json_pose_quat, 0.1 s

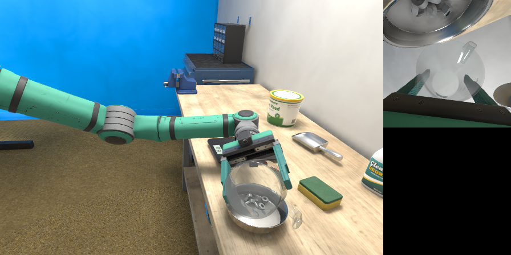R 721 -195 144, -27 -96 -5, 85 -26 46, 110. Camera 532 -535 454, 14 89 -44, 99 -14 3
{"arm": {"position": [0.721, -0.195, 0.144], "rotation": [0.536, 0.664, 0.289, -0.434], "gripper": 0.110}}

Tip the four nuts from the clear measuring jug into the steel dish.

{"arm": {"position": [0.720, -0.194, 0.144], "gripper": 0.100}}
